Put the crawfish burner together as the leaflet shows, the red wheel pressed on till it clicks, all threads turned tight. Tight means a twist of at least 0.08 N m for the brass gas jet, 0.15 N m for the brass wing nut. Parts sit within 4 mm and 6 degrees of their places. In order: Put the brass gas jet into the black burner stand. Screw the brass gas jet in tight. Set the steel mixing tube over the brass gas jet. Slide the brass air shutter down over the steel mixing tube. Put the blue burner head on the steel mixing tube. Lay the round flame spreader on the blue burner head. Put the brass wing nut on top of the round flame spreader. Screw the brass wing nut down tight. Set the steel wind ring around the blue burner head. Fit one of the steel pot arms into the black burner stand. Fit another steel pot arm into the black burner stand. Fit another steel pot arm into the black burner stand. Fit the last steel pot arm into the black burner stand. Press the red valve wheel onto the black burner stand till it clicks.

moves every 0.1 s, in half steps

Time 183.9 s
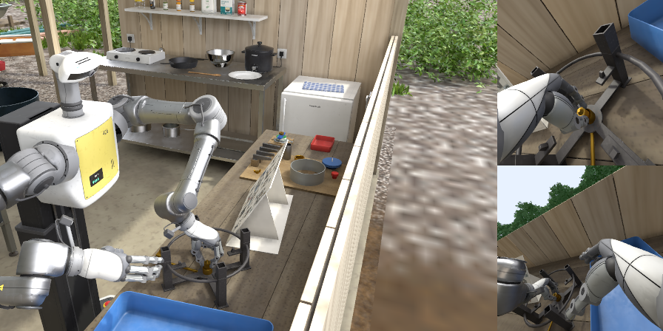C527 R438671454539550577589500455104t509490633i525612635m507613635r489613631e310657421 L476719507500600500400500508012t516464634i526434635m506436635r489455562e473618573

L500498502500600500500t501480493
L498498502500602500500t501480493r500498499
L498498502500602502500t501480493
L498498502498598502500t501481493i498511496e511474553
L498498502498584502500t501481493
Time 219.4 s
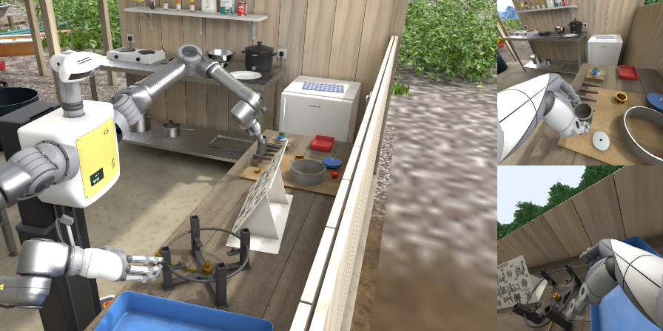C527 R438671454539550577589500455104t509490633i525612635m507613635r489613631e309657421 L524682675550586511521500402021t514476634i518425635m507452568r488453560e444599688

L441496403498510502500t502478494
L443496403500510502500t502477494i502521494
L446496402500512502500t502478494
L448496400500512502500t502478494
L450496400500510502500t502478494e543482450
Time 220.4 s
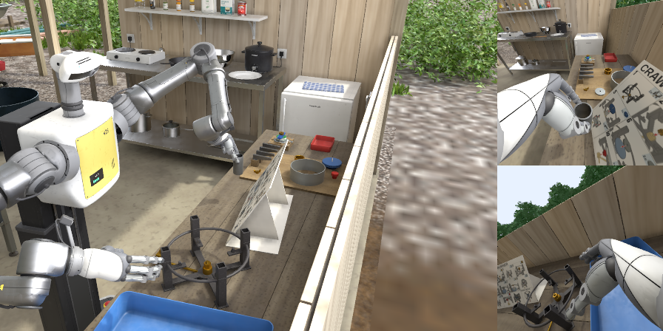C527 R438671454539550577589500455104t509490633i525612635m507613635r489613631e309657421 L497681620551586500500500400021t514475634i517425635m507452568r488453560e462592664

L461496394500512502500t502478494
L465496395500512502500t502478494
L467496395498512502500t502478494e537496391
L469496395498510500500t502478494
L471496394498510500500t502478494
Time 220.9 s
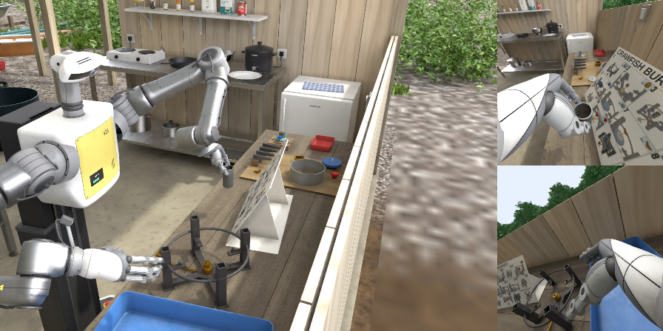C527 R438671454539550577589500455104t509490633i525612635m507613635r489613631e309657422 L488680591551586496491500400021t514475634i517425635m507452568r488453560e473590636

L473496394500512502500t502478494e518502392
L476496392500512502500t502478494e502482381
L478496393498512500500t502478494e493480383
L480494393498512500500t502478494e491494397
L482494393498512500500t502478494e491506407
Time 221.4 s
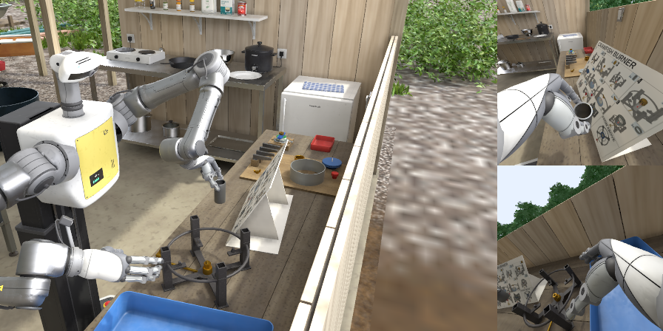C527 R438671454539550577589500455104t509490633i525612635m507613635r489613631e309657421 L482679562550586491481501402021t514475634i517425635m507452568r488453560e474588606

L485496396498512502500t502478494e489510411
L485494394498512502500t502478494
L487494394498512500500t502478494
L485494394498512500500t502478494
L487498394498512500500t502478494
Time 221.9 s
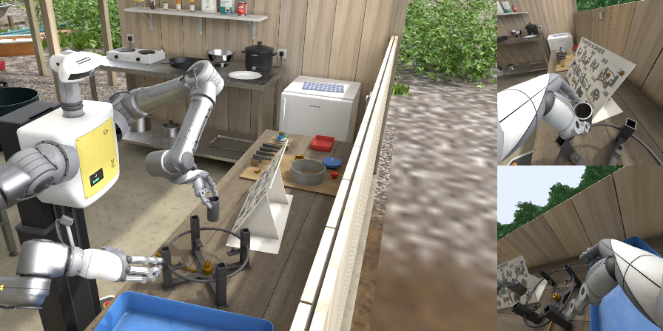C527 R438671454539550577589500455104t509490633i525612635m507613635r489613631e309657421 L478679533548587486471500404021t514475634i517425635m507452568r488453560e469591583

L489506399498512500500t502478494
L489520407498510500500t502478494
L490532417498510500500t502478494
L493548434498508498500t502478494
L494560450498506498500t502478494
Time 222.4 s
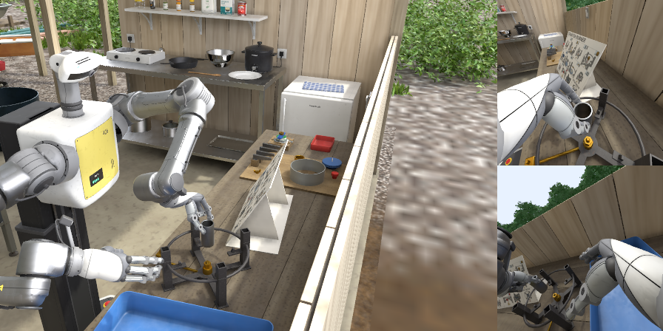C527 R438671454539550577589500455104t509490633i525612635m507613635r489613631e309656421 L476686511547587483464501407021t514475634i517425635m507452568r488453560e463601564

L496560473498504500500t502478494
L498548489t502478494
L500530500498502500500t502478494
L500516502t502478494
Lt502478494
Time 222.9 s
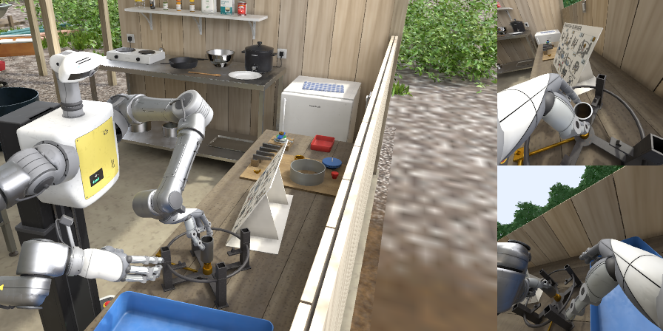C527 R438671454539550577589500455104t509490633i525612635m507613635r489613631e309656421 L475698507546587481462500407021t514475634i517425635m507452568r488453560e462609558

Lt502478494
L497498504t502478494
Lt502478494
Lt502478494
Lt502478494
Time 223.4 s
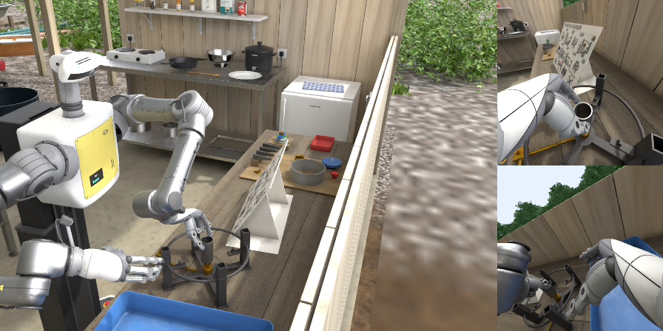C527 R438671454539550577589500455104t509490633i525612635m507613635r489613631e309656421 L475698507546587481462500407021t514475634i517425635m507452568r488453560e462609558

L499496504t502478494
L499496506t502478494
Lt502478494
Lt502478494
Lt502478494
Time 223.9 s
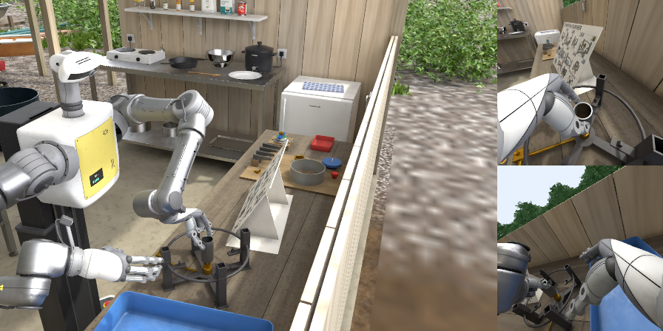C527 R438671454539550577589500455104t509490633i525612635m507613635r489613631e309656421 L475698507546587481462500407021t514475634i517425635m507452568r488453560e462609559

Lt502478494
L497498504498500500500t502478494
L497502506496500499500t502478494
L499506506496500497500t502478494
L499510504t502478494
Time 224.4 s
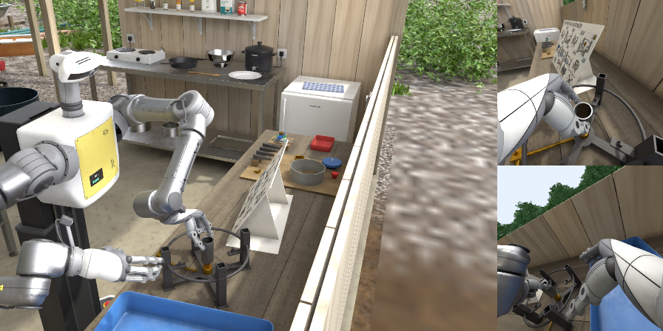C527 R438671454539550577589500455104t509490633i525612635m507613635r489613631e309656421 L476700508547586479462499407021t514475634i517425635m507452568r488453560e462610559

L498518502498500500500t502478494
L497524504t502478494
L497530504t502478494
L498536502t502478494
L498536502t502478494
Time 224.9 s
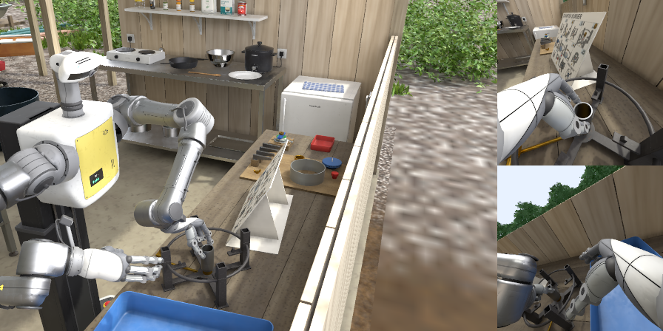C527 R438671454539550577589500455104t509490633i525612635m507613635r489613631e309656421 L475708507547586479462498407021t514475634i517425635m507452568r488453560e463615558

L497526504t502478494
L497514504t502478494
Lt502478494
Lt503477494
Lt503477494
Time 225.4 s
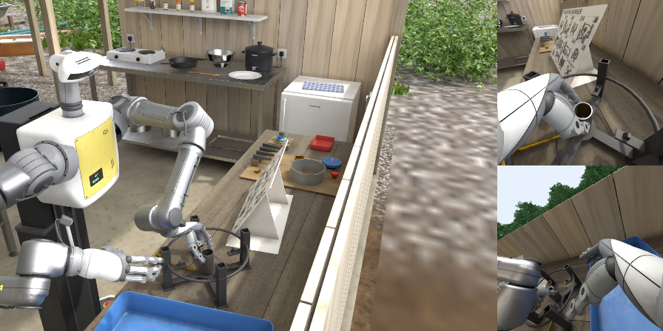C527 R438671454539550577589500455104t509490633i525612635m507613635r489613631e309656421 L475711508547586479462498407021t514475634i517425635m507452568r488453560e463618557

Lt503477494
Lt501488498i501511498
Lt500501500i500501500
L500496502i500499500
L500494502
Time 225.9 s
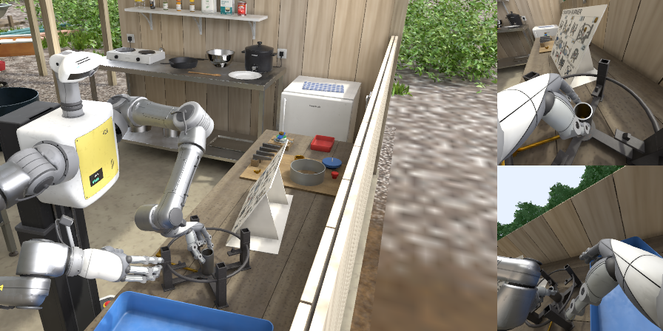C527 R438671454539550577589500455104t509490633i525612635m507613635r489613631e310656421 L475711507547586479462498407024t514478634i517423636m507452568r488453560e463618557

L498480502t500500499i500499500
L497458504i500499500
L493436505t499504500i500495500m500500501
L489420506t499507500i500491499m500501506r500502505
L483414507t499510501i500489500r500501505
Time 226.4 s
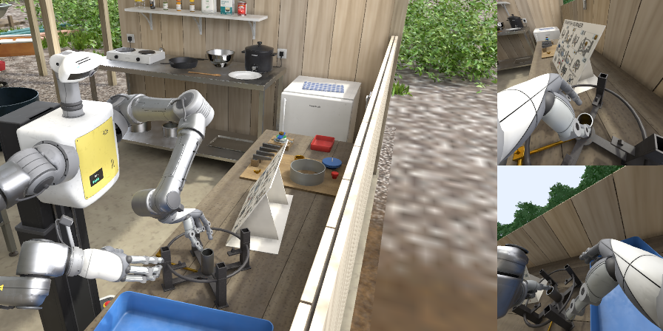C527 R438671454539550577589500455104t509490633i525612635m507613635r489613631e309656421 L474696508547586479462498408031t513482634i517416635m507453571r488454563e462609559

L476414512t499507500m500500506r500501506
L472420511i499496500m500500506r501501506
L474428512m500500506
L482448509r501502504
L491474505r500501502
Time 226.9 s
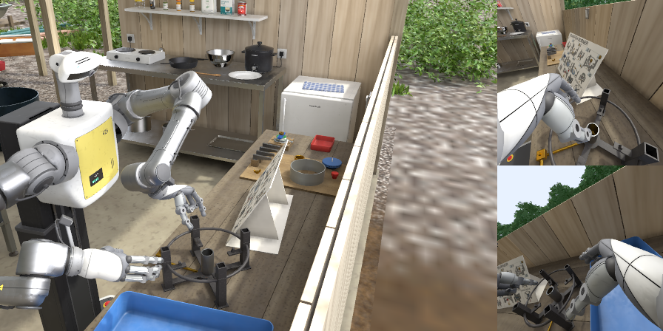C527 R438671454539550577589500455104t509490633i525612635m507613635r489613631e309656421 L468679510547586479462498408040t512488634i516411635m507453579r490456570e461596564

hold
hold
hold
hold
hold
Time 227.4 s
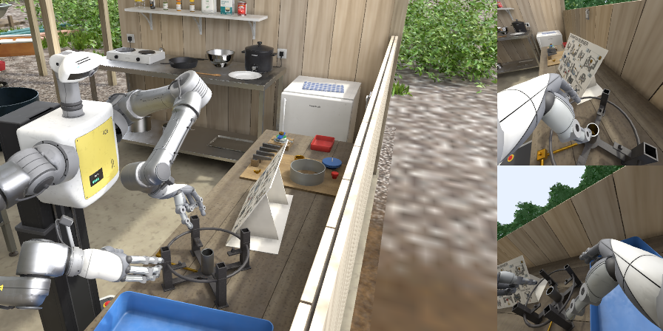C527 R438671454539550577589500455104t509490633i525612635m507613635r489613631e310656421 L468679510547586479462498407040t512488634i516411635m507453580r489456571e460595564

B501504500
B502512500
B502522500
B503531500
B505539500
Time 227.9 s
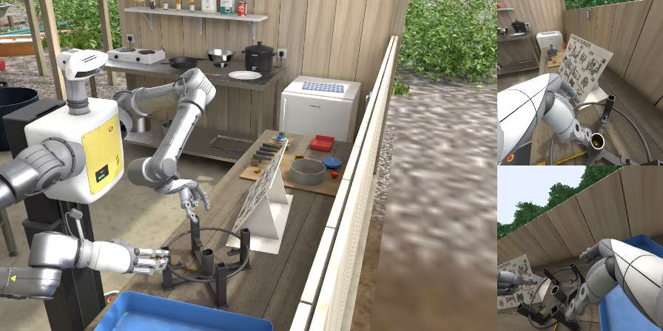C527 R441671464539550577589500455104t509490633i525612635m507613635r489613631e313656429 L472679520547586479462498407040t512488634i516411635m507453580r489456571e463595572

B506547500
B506553500
B507559500
B508563500
B508567500
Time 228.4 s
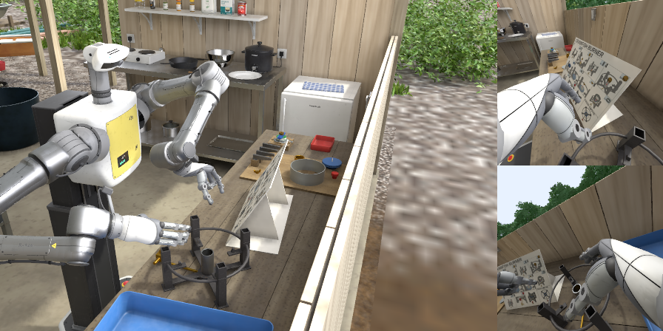C527 R452671493539550577589500455104t509490633i525612635m507613635r489613631e323656456 L482679549547586479462498407040t512488634i516411635m507453580r489456571e473595599

B508570500
B509571500
L497498504 B509571500
B508570500
B508567500
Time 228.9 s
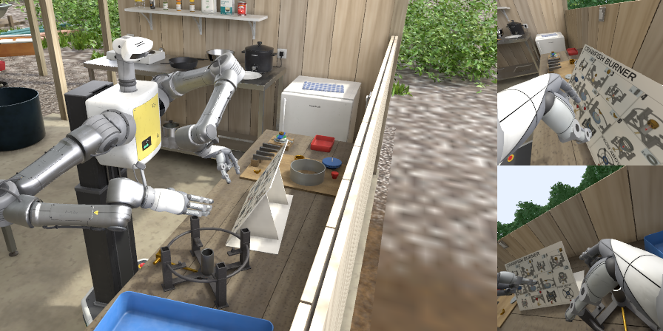C527 R465671528539550577589500455104t509490633i525612635m507613635r489613631e335656492 L496679584547586479462498407040t512488634i516411635m507453580r489456571e486595635

B508563500
B507559500
B506553500
B506547500
B505539500
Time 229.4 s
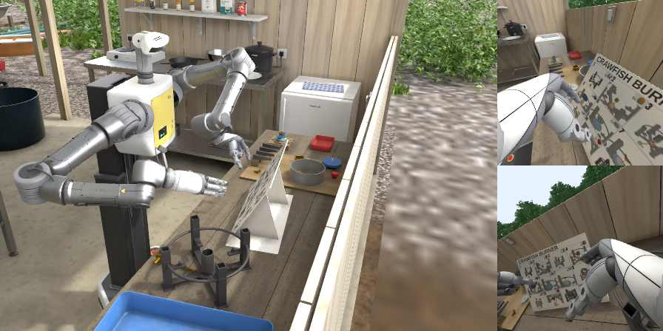C527 R475671556539550577589500455104t509490633i525612635m507613635r489613631e346657521 L506679612547586479462498407040t512488634i516411635m507453580r489456571e497595663

B504531500
B502522500
B501514500
hold
hold
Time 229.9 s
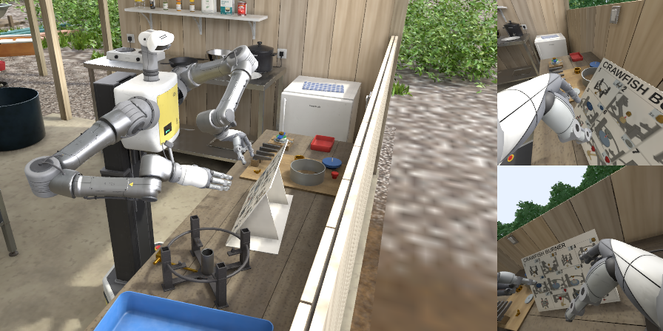C527 R478671563539550577589500455104t509490633i525612635m507613635r489613631e349657531 L508679620547586479462498407040t512488634i516411635m507453580r489456571e500595673

hold
hold
hold
hold
hold
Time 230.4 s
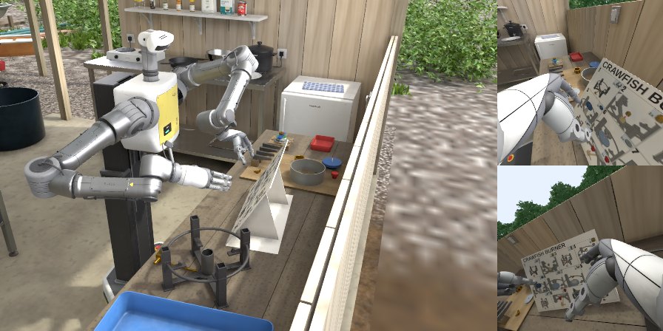C527 R478671563539550577589500455104t509490633i525612635m507613635r489613631e349656530 L508679620547586479462498407040t512488634i516411635m507453580r489456571e500595673

hold
L499480518500496500500t500501500e497482508
L501466541500490500500t500500501e490456521
L502478571500482500500t500499500e501462533
L502500594500476500500t500499500
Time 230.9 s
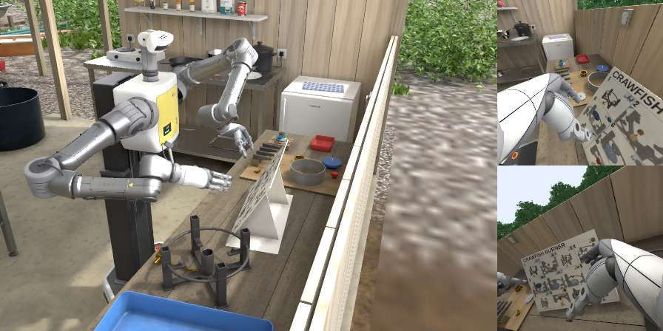C527 R477671563539550577589500455104t509490633i525612635m507613635r489613631e349656530 L509675630549586483471498404040t512488634i516411635m507453580r489456571e500589678

L509516603502472500500
L513526604502470500500
L517528602502470500500
L523528601502470502500
L532530599502470502500
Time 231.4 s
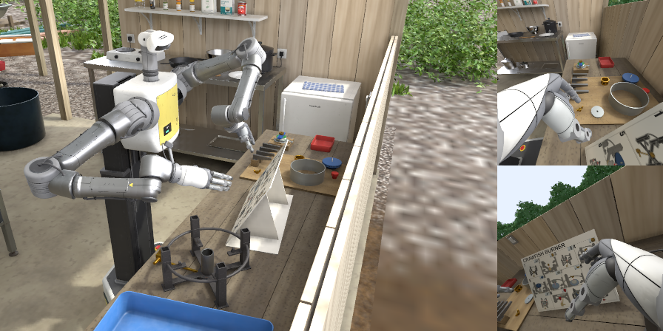C527 R478671563539550577589500455104t509490633i525612635m507613635r489613631e349657531 L514682657551586496496498400039t512487634i516411635m507453580r489456571e509591693

L539530596502470500500
L545528593502470500500
L552528590502472500500e524518565
L559528585502472500500e520518564
L562526579500472500500e518522562
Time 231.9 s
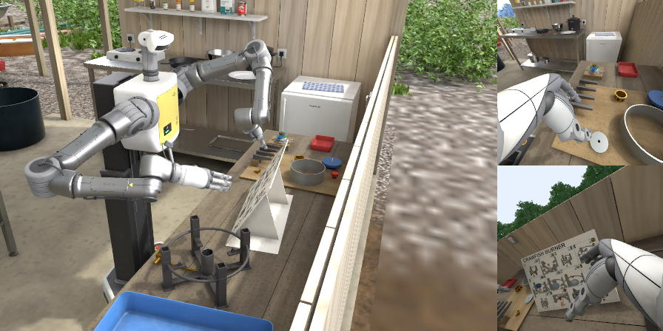C527 R478671563539550577589500455104t509490633i525612635m507613635r489613631e349657531 L529690680549586511523499403039t512487634i516411635m507453580r489456571e517596712

L566526576500474500500e516526560
L572524575500474500500e513526555
L577524570502474500500
L578522566502476500500
L581522560500478500500
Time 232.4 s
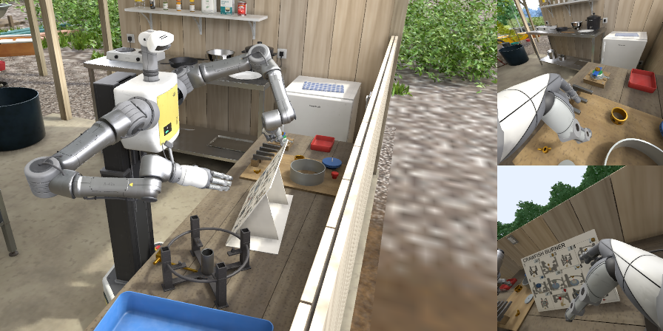C527 R478671563539550577589500455104t509490633i525612635m507613635r489613631e349657531 L549697699544587523545500411039t512487634i516411635m507453580r489456571e520603726

L583524559500478500500
L584528555500480498500
L579534550500482498500
L566544542498484498500
L552554531498488498500
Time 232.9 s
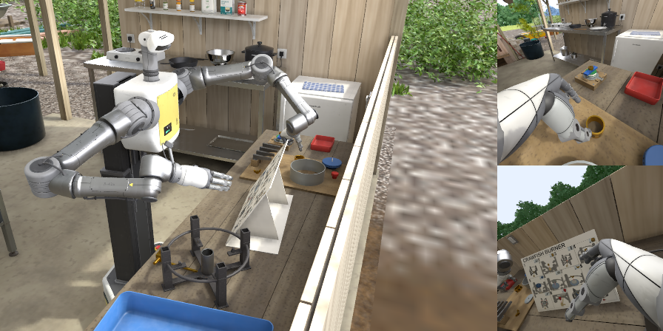C527 R478671563539550577589500455104t509490633i525612635m507613635r489613631e349657531 L570707712539587530561500421039t512487634i516411635m507453580r489456571e523615730

L531552519500492498500
L514544511
L504528503
L500516500
hold
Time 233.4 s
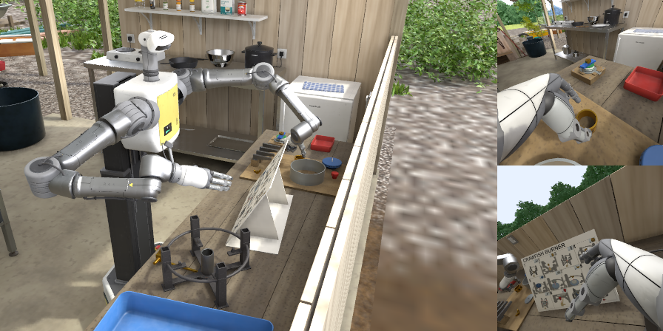C527 R478671563539550577589500455104t509490633i525612635m507613635r489613631e349657531 L573715714539587532563501422039t512487634i516411635m507453580r489456571e525624728

hold
hold
hold
L501514506498500500500t500501500i500502500
L505528509t500498500
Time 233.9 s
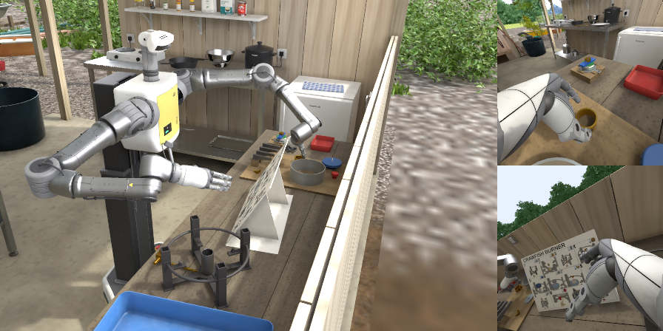C527 R478671563539550577589500455104t509490633i525612635m507613635r489613631e349657531 L573718714539587531563500422039t512488634i516411635m507453580r489456571e525625728

L507530509t500497500i501506500
L507524507t500501500i500501500
L503516507t500499500
L501508504
L499502504
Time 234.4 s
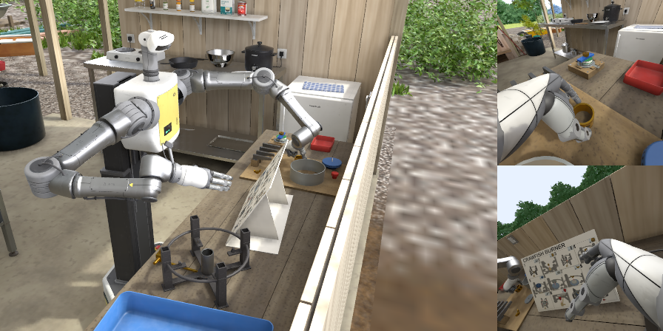C527 R478671563539550577589500455104t509490633i525612635m507613635r489613631e349657531 L575723715539587531563500422037t513486634i516413635m507453580r489456571e525630727

hold
hold
hold
L498500502t500499500i500504500
L498502502t500498500i500505500
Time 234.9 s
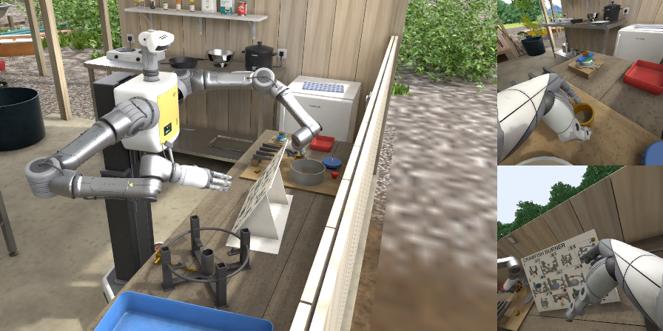C527 R478671563539550577589500455104t509490633i525612635m507613635r489613631e349657531 L575723715539587531563500422035t513485634i516415635m507453580r489456571e525630727

Lt500498500i500505500
Lt500498500i500505500
Lt500497500i500505500
Li500505500
Lt500500499i500501500
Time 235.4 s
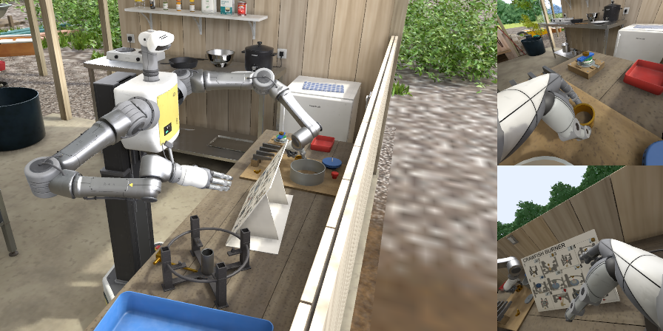C527 R478671563539550577589500455104t509490633i525612635m507613635r489613631e349657531 L575723715539587531563500422031t513483634i516420636m507453580r489456571e525630727

L500494502t500495499i501506499m500500499r500500499
L500474502t500489499i501511498m500500496r500500497
L497450504t501485498i502514497
L497424504t501486498m500500497r500500497
L495410503t501485498i502515497m500500497r500500497
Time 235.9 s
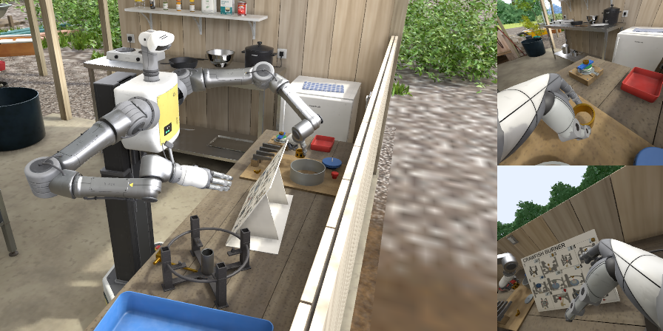C527 R478671563539550577589500455104t509490633i525612635m507613635r489613631e349657531 L575711715539587531562500422029t513482634i517421635m507453576r489456567e525623729

L485408506t501485498m500500497r500500497
L467418513t501485498m500500497r500500497
L443438523t501485498m500500497r500499497
L424460530t501485498m500500497r500499497
L413476534t501485498m500500497r500499497
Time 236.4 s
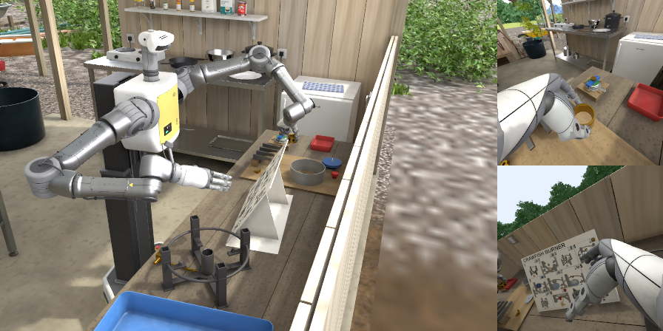C527 R478671563539550577589500455104t509490633i525612635m507613635r489613631e349657531 L562695720540587531562499422029t513482634i517422635m507453571r489455563e520607740

L411484534t501485498m500500497r500499498
L413486532t501485498m500499498r500499498
L420488529t501485498r500499499
L437490524t501485498m500499499r500499499
L456494519t501485498
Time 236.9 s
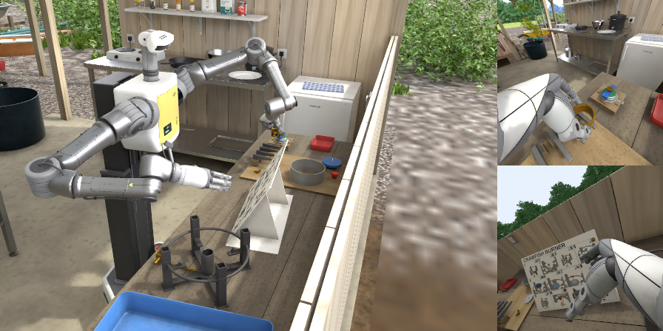C527 R478671563539550577589500455104t509490633i525612635m507613635r489613631e349657531 L544691727540586530562499422029t513482634i517422635m507452568r489454560e515600752

L471496513t501485498
L484498509t501485498
L491498505t501485498
hold
hold
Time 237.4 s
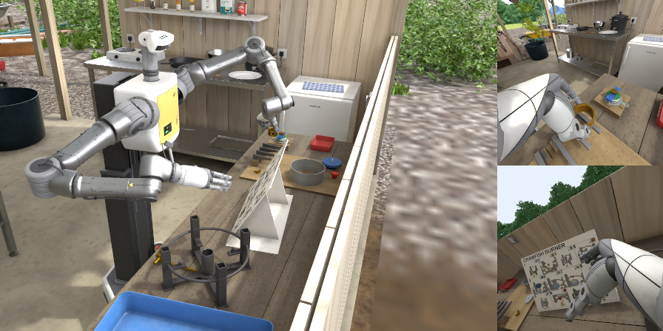C527 R478671563539550577589500455104t509490633i525612635m507613635r489613631e349657531 L540691728539587531563500422030t513482634i517422635m507451568r489454560e514600755

hold
B500498500
B499493500
R498498502 B498484500
B497476500
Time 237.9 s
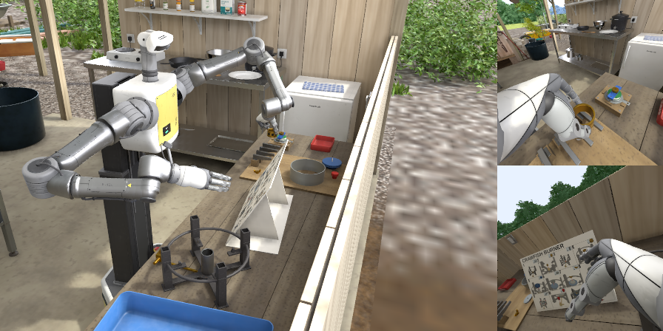C527 R477671560539550577589500455104t509490633i525612635m507613635r489613631e348657528 L539691725539587531563500422030t513482634i517422635m507451568r489454560e513600752

B496468500
B495460500
B495453500
B494448499
B493443499
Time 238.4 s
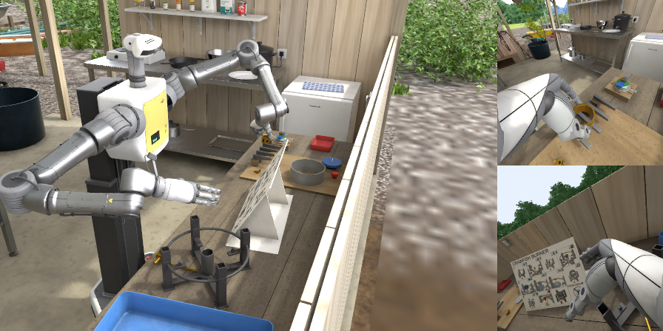C527 R468671537539550577589500455104t509490633i525612635m507613635r489613631e340657507 L530691702539587531562500422030t513482634i517422635m507451568r489454560e506600731

B492438499
B492435500
B492433500
B492432500
B492432499
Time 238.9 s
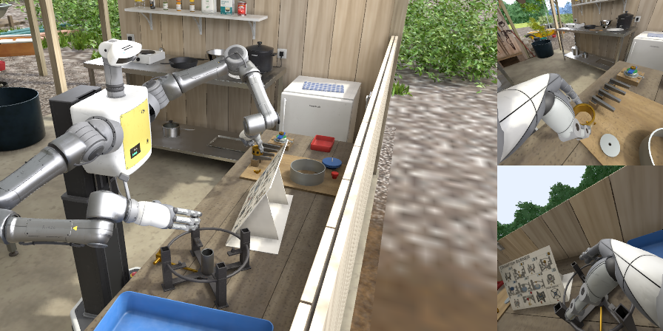C527 R455671503539550577589500455104t509490633i525612635m507613635r489613631e328657474 L518691668539587531562500422030t513482634i517422635m507451568r489454560e494600698

B492433499
B492435499
B492438500
B493442500
B494447500
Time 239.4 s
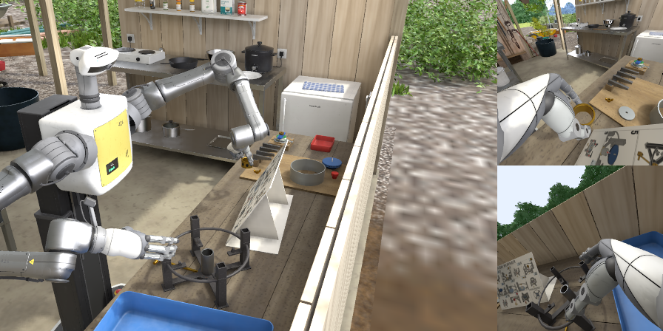C527 R443671472540550577589500454104t509490633i525612635m507613635r489613631e316657442 L506691637539587531562500422030t513482634i517422635m507451568r489454560e482600666

B495453499
B495459499
B496466500
B497474500
B498483500
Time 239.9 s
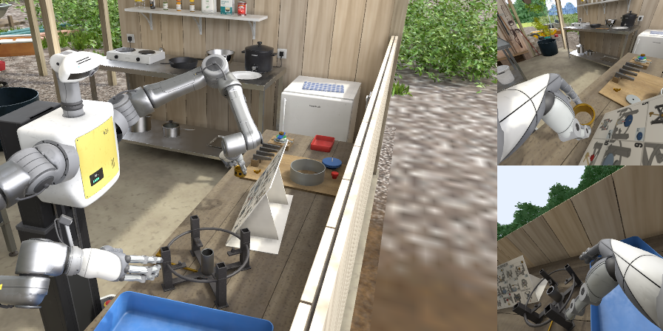C527 R437671454540550577589500454104t509490633i525612635m507613635r489613631e309656423 L500691619539587531562500422030t513482634i517422635m507451568r489454560e475600646

B499492500
hold
hold
hold
hold
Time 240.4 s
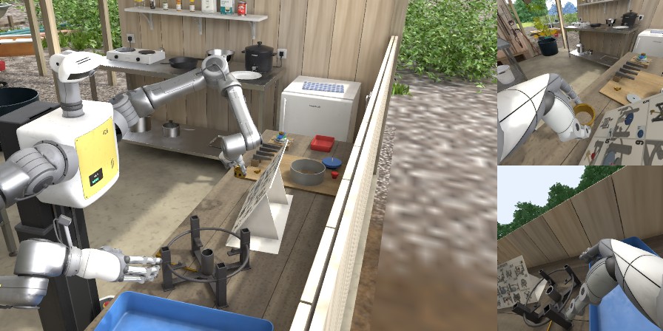C527 R437671454540550577589500454104t509490633i525612635m507613635r489613631e308657421 L500691619539587531562500422030t513482634i517422635m507451568r489454560e474600644

L495496495500502500500
R498498502 L492498476500512500500
L488500453500526500500
L480500426500540498500
L477500407500550498500
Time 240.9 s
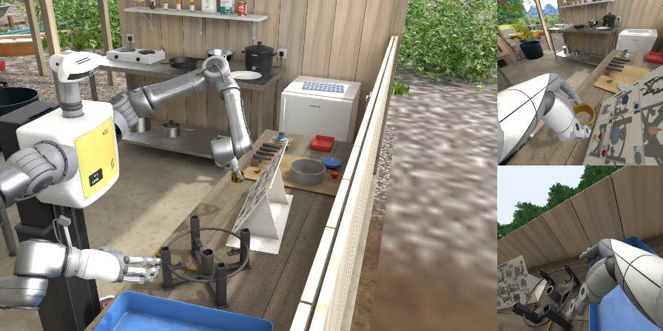C527 R437671453540550577589500454104t509490633i525612635m507613635r489613631e308657421 L497691605546586522543500410030t513482634i517422635m507451568r489454560e476599637

L475500398498552498500
L475500398498552500500e508488418
L474498400498554500500
L476498401498554500500
L476500401498554500500
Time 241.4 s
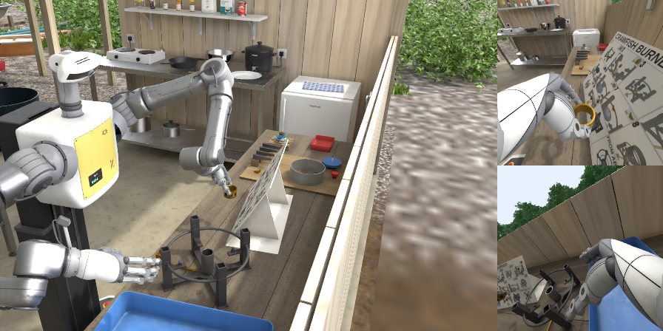C527 R437671453540550577589500454104t509490633i525612635m507613635r489613631e308657421 L491691577551586497495499400030t513482634i517422635m507451568r489454560e478596615

L477500399498554498500
L476500401498554498500
L479498399498554500500t504484498i501514498e487490435
L480498401498554500500e484488438
L478498401498554500500
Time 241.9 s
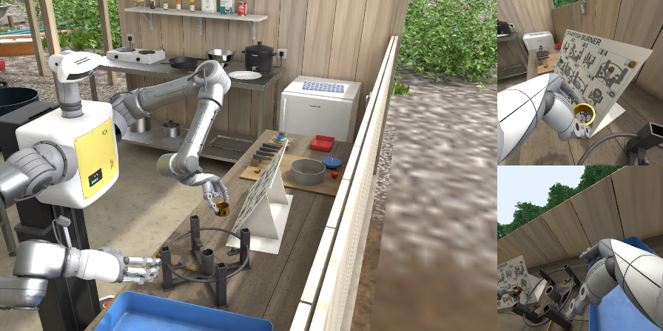C527 R437671453540550577589500454104t509490633i525612635m507613635r489613631e308656421 L485692548544586473448499414029t513482634i516421636m507451568r489454560e475594597

L480498401498554500500t503486498i501515497
L481500399496554499500
L482500402496552499500
L483502406498550500500
L485506410498548500500
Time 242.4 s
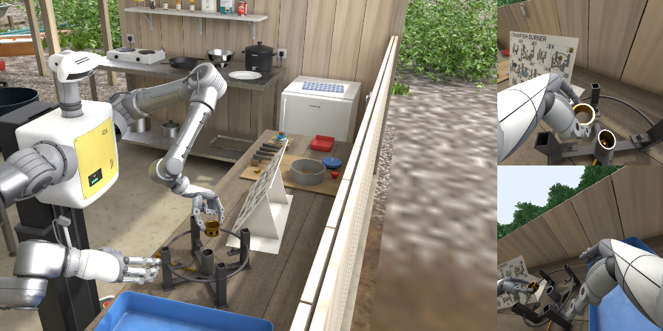C527 R437671453540550577589500454104t509490633i525612635m507613635r489613631e308656421 L479693520526586455415499448029t513482634i516421636m507451568r489454560e472594586

L485512418496544499500e494508475
L490518438496534499500
L493520460498524500500
L497516481498512500500
L501512496
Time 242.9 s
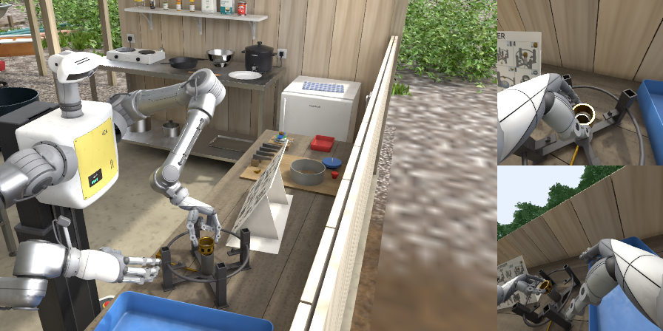C527 R437671453540550577589500454104t509490633i525612635m507613635r489613631e308656421 L476698507515585449405498469029t513482634i516421636m507451568r489454560e471597580

hold
hold
hold
L499506504498502500500
L501514506
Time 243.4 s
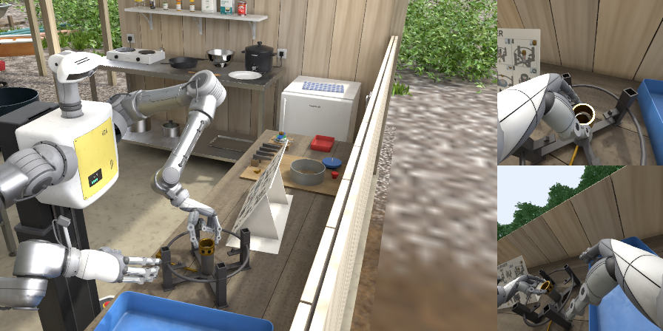C527 R437671453540550577589500454104t509490633i525612635m507613635r489613631e308656421 L476700507515585449405498470029t513482634i516421636m507451568r489454560e471599580

L499516506
L499516504500500498500
L498524502
L498536502
L497546504
